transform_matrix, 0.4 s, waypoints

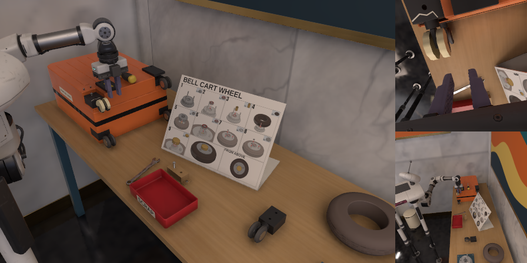R 722 -12 243, 0 -1 -100, 88 -48 0, 24. Base. Camera -142 -635 745, 79 28 -55, 33 -94 0
matrix: 0.476 0.879 0.000 0.722 0.879 -0.476 -0.008 -0.012 -0.007 0.003 -1.000 0.243; gripper: 0.024
base: 0.000 0.000 0.000

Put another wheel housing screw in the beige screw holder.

matrix: 0.475 0.880 -0.001 0.753 0.880 -0.475 -0.003 0.096 -0.004 0.001 -1.000 0.253
